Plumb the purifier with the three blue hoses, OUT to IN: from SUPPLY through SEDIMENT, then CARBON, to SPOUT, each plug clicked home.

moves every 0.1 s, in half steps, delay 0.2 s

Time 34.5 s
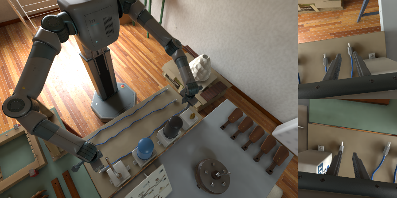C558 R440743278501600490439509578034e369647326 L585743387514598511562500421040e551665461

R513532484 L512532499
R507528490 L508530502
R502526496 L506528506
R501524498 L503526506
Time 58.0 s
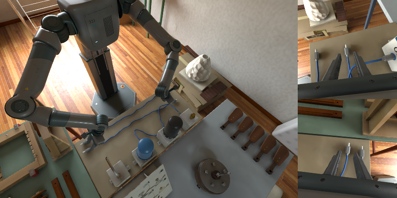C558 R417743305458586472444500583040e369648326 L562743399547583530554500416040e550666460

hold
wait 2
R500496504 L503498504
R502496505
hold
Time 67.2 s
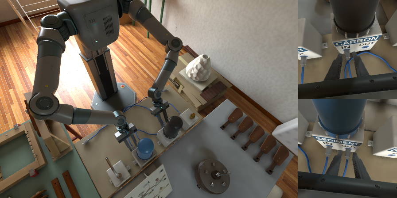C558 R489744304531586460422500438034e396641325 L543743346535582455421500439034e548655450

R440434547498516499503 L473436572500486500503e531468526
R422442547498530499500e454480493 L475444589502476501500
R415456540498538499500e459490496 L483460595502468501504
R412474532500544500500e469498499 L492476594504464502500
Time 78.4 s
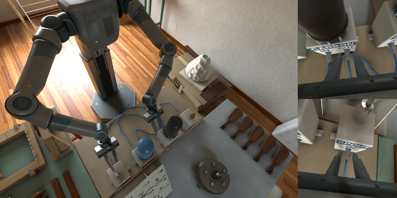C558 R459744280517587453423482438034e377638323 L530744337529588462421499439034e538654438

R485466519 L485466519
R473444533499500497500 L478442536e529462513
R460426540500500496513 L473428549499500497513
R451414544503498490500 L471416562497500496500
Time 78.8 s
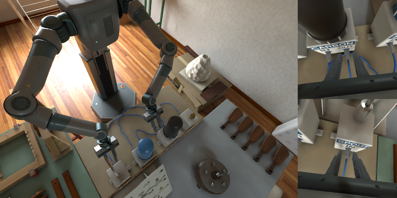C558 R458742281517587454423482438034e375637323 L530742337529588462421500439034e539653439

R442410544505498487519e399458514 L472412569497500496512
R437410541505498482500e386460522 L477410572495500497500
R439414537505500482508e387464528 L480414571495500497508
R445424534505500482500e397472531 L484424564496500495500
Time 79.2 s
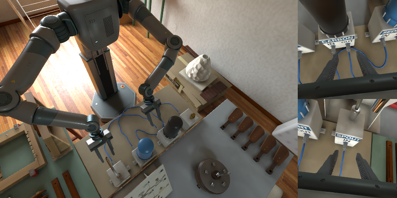C558 R450727289523586455423488438059e356629326 L524727348531586460421500439059e548643445

R454434530504500484503 L486434556496500495503
R465450522504500488500 L491450543
R474464515502500492500 L495464531
R486478509 L497480519
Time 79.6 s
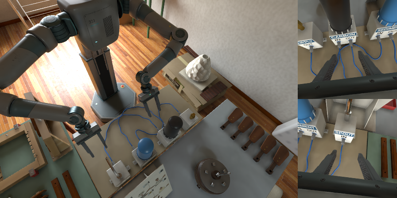C558 R440715294532584457422497437070e339625331 L522715358533584457421500439070e554637450

hold
L498496504
L499498502498500499500
hold
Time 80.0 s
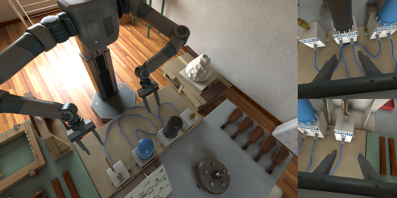C558 R438711295534584458422500437070e336624333 L521711361533584457421500439070e555635451

hold
hold
hold
L501498503
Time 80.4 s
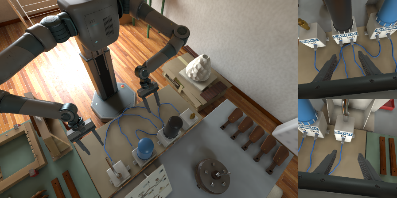C558 R438711295534584458422500437070e336624333 L521711361533584457421500439070e555636451

hold
hold
hold
hold
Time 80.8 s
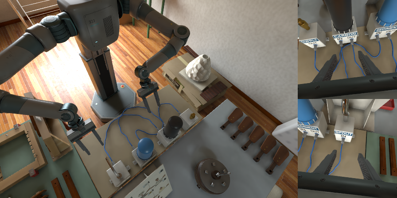C558 R438711295534584458422500437070e336624333 L521711361533584457421500439070e555636451

hold
hold
hold
hold
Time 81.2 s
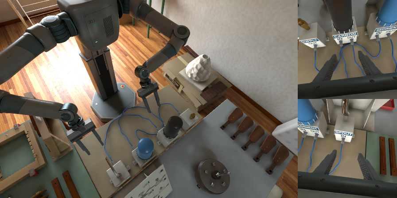C558 R438711295534584458422500437070e336624333 L521711361533584457421500439070e555636451

done
